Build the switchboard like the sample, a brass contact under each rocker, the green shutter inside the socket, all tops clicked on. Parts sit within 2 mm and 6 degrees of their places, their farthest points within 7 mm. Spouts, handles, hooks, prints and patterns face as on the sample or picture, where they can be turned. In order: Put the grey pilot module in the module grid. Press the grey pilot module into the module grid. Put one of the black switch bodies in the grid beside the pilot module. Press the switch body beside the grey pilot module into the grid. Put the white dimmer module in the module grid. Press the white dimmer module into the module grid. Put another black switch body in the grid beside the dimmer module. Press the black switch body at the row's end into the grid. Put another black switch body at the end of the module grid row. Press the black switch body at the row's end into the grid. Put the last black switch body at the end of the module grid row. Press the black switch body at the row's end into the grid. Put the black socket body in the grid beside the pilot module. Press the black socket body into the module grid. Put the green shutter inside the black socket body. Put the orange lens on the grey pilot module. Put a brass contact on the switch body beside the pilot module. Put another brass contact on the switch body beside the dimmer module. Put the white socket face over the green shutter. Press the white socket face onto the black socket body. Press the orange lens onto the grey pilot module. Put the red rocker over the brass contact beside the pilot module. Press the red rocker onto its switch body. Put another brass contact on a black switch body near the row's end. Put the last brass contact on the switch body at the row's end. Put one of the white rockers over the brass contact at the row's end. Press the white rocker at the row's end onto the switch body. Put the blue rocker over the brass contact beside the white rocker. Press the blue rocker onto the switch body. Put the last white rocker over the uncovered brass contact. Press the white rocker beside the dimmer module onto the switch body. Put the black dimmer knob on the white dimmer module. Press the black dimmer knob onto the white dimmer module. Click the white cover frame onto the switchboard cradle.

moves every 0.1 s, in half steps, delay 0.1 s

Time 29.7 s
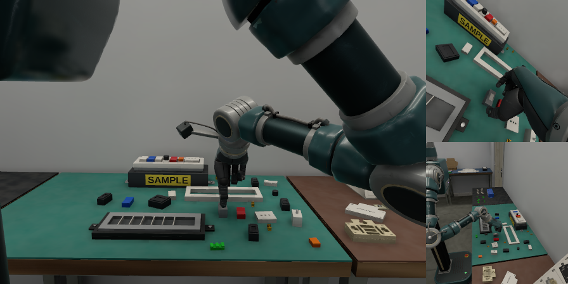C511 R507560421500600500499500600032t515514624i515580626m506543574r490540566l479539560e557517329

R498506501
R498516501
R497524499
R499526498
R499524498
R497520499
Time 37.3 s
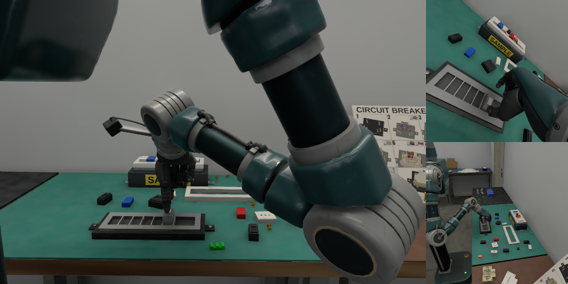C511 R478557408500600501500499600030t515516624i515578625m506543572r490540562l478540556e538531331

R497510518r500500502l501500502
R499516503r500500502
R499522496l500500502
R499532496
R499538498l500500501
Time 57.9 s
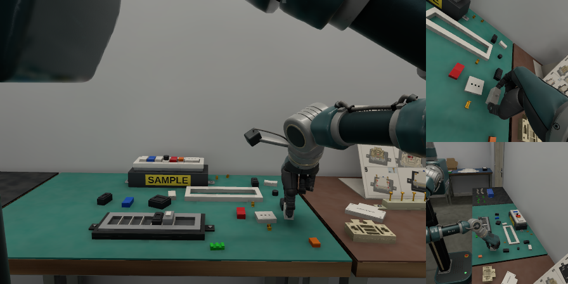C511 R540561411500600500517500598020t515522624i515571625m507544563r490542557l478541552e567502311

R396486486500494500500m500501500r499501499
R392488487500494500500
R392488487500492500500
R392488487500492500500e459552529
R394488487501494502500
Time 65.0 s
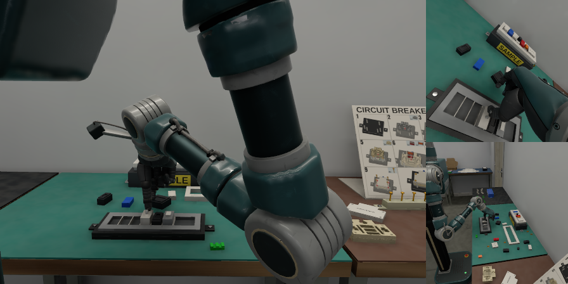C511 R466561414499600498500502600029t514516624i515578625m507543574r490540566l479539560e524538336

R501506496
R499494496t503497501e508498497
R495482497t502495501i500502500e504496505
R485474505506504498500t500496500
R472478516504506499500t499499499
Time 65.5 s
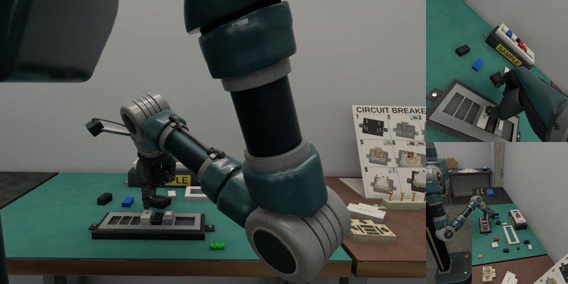C511 R465558415500600500501500600033t517513625i515579625m507543574r490540566l479539560e523538338

R453488529502508499500t498501499
R439498537500510500500
R425506546500512500500e434500562
R418510553500512500500e438490573
R419510555502512499500e431488563
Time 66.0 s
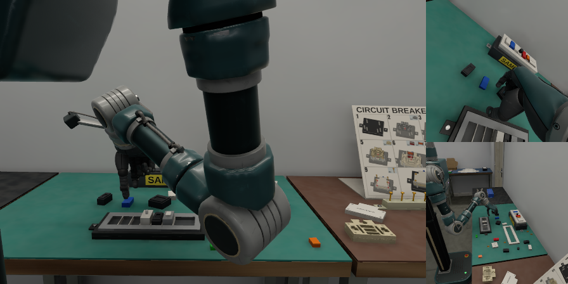C511 R449558426501600499510500599033t515514624i515580625m507543574r490540566l479539560e507538352

R422510549502512499500e425488548
R433510539501512502500
R449512530501512502500
R468512519502510499500
R480512511502506499500
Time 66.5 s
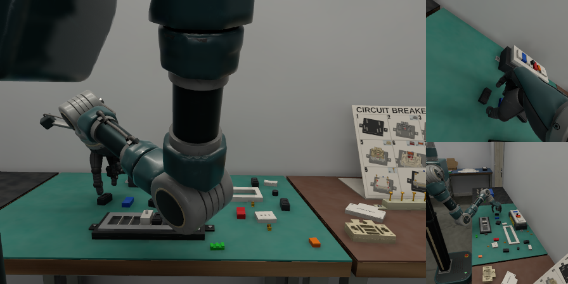C511 R433561436501600500521500598033t515514624i515580625m507543574r490540566l479539560e490536361

R491508505
hold
hold
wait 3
R499500496
hold
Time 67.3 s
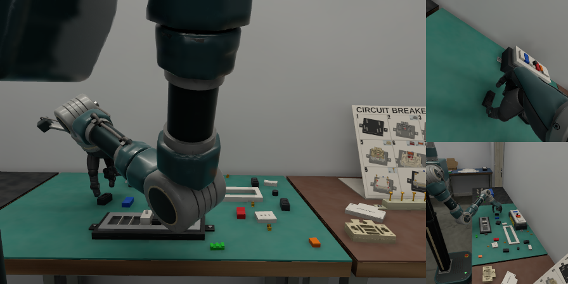C511 R432562437500600500522500598033t515514624i515580625m507543574r490540566l479539560e489535361

hold
hold
R499506496
R499512496500502500500
R499516496
R499518496
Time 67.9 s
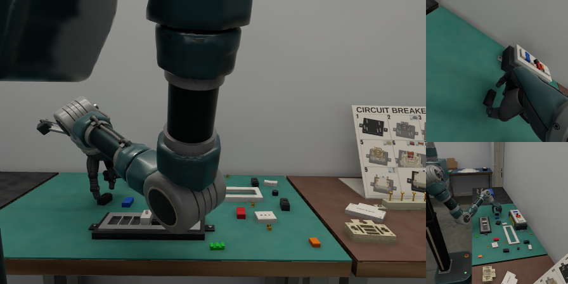C511 R432564437500600500523500597033t515514624i515580625m507543574r490540566l479539560e489536360

R499520496
R499520498
R499516498
R499514498
hold
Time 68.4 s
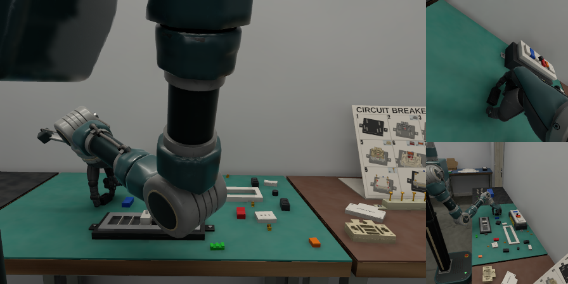C511 R432569436500600500523500597033t515513624i515580625m507543574r490540566l479539560e489536359

hold
hold
R497496499
R499490498t500503500i500497500
R499488498t500505500i500495500
Ri500495500
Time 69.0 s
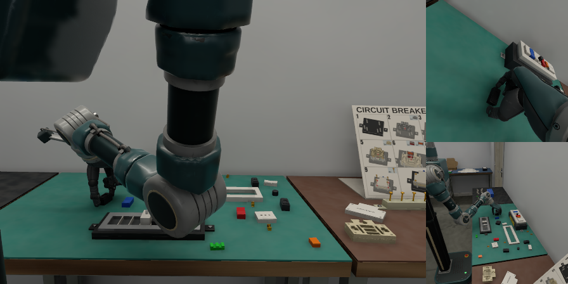C511 R432568436500600500523500597029t515516624i515577625m507543574r490540566l479539560e489536359

Rt500504500i500495500
R497500499t500504500i500495500
Rt500504500i500495500
Rt500499500i500499500
Rt501506499i501494499m500500499r500500499l500500499
Rt501513497i501488497m500500497r500500497l501500497
Rt501517496i502484496
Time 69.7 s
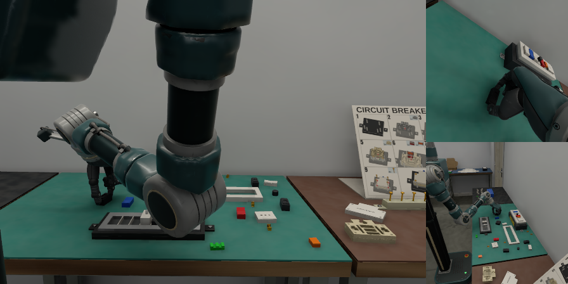C511 R432568436500600500523500597022t515520624i515571625m507543573r490540565l479539559e489536359

Rm500500497r500500497l501501497
Rt501517497i502483496m500500497r500500497
Rm500500497r500500497l500500498
Rm500500497r500500497l500500498
hold
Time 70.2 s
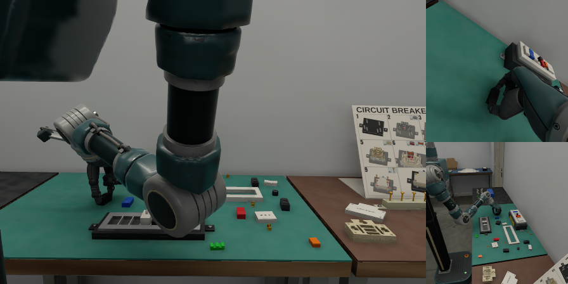C511 R432568436500600500523500597020t515521624i515571625m507543568r490540561l479539555e489536359

R499498498m500500497r500501497l500501498
R503490495
R508480487500498500500m500500497l500501498
R519476475500494500500m500501498r500501499
R532476462500492500500e545508483
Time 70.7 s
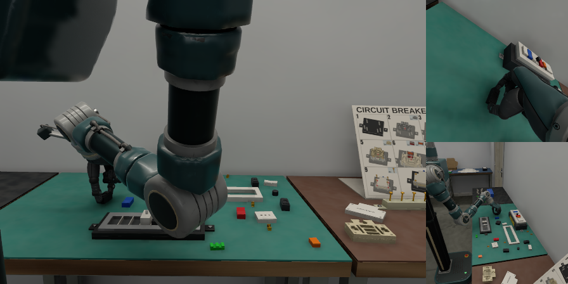C511 R433565435500600500522500598020t515522624i515571625m507544564r490541557l478541552e492537358

R545478445500490500500
R554480434500488500500m500501499r499501499l500501499
R558484428500488500500
R560488427500488500500
R559492430498488501500
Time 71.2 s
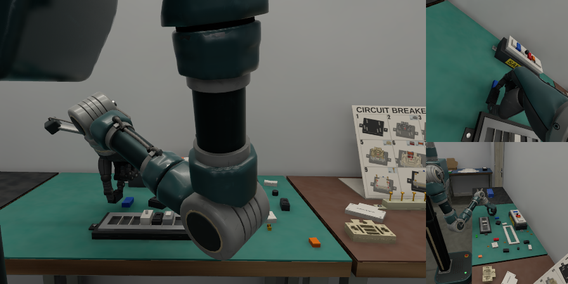C511 R447560419500600501512499599021t515522624i515571625m507545563r490542556l478542551e510540346

R556494435497488499500
R545498445499488498500e569488460
R533502455500488500500
R521506470500492500500
R515506480500494500500
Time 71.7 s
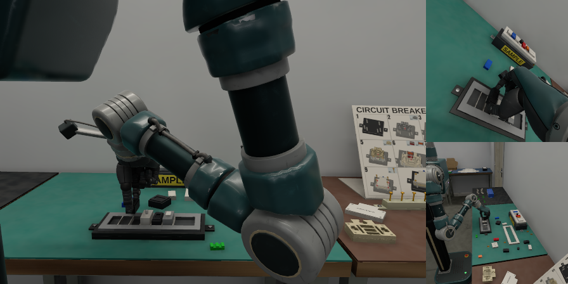C511 R460559404500600501501499600021t515522624i515571625m507545563r490542556l478542551e526537335

hold
R501502496
hold
hold
R497506499
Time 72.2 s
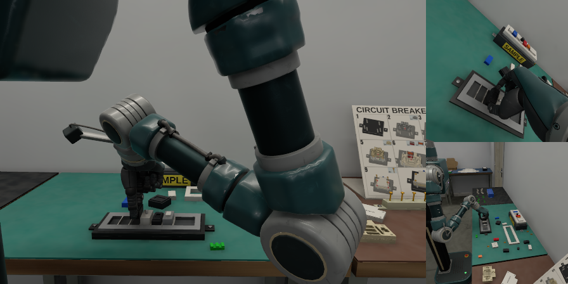C511 R461560402500600501499499600021t515522624i515571625m507545563r490542556l478542551e528536333

R498512501
R497512499
R497508499
hold
hold
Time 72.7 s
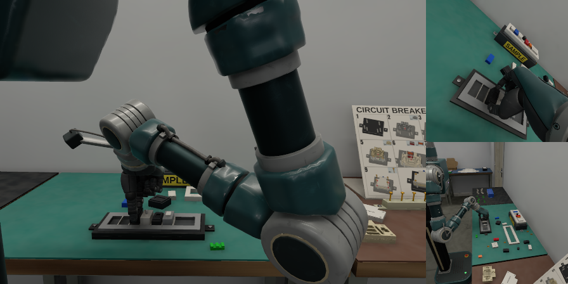C511 R461562403500600501499499600021t515522624i515571625m507545563r490542556l478542551e528536333

R499500498
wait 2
R497502499
R497504499
R497506499
R497506499
